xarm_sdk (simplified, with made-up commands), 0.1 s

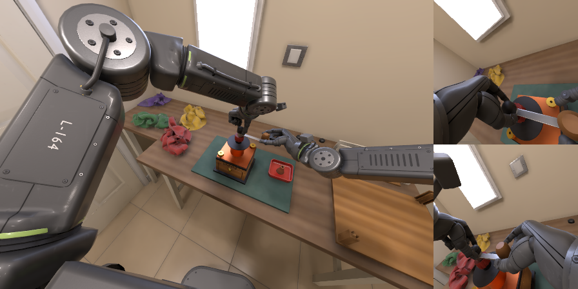R 545 -85 229, 22 91 -36, 97 -24 0, 18, tips 12 18 105, 13 61 105, 5 36 62, -8 34 56, -18 33 50. L 569 -1 236, 0 0 -100, -88 -48 0, 15, tips 13 -18 105, 13 -54 106, 5 -37 62, -8 -33 56, -18 -33 50. Base. Camera 135 13 575, 70 13 -70, 18 -98 0
right.set_servo_cartesian([545.1, -85.2, 228.6, -179.7, -69.1, 75.9])
right.set_gripper_position(190)
right.move_thumb(12.2, 17.9, 104.5)
right.move_index(13.0, 61.1, 105.3)
right.move_middle(5.1, 36.1, 62.4)
right.move_ring(-8.2, 34.1, 55.5)
right.move_little(-18.3, 33.1, 50.1)
left.set_servo_cartesian([569.0, -1.2, 236.0, 180.0, 0.0, -61.5])
left.set_gripper_position(158)
left.move_thumb(12.9, -17.8, 104.5)
left.move_index(12.7, -54.0, 105.8)
left.move_middle(5.4, -36.7, 62.1)
left.move_ring(-8.0, -33.3, 55.6)
left.move_little(-17.8, -33.0, 50.0)
base.move(0.0, 0.0, 0.0)

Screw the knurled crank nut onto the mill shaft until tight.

right.set_servo_cartesian([545.0, -85.1, 228.7, -179.8, -69.1, 75.9])
right.set_gripper_position(188)
right.move_thumb(12.1, 18.1, 104.5)
right.move_middle(5.8, 36.2, 62.0)
right.move_ring(-9.0, 34.1, 55.6)
right.move_little(-18.1, 33.2, 50.2)
left.set_servo_cartesian([568.0, -1.7, 235.3, 179.9, 0.1, -86.0])
left.set_gripper_position(0)
left.move_thumb(12.9, -27.8, 102.5)
left.move_index(13.7, -47.0, 102.8)
left.move_middle(5.4, -36.7, 60.2)
left.move_ring(-8.0, -33.3, 53.6)
left.move_little(-17.8, -33.0, 48.0)
base.move(0.1, -0.1, 0.0)
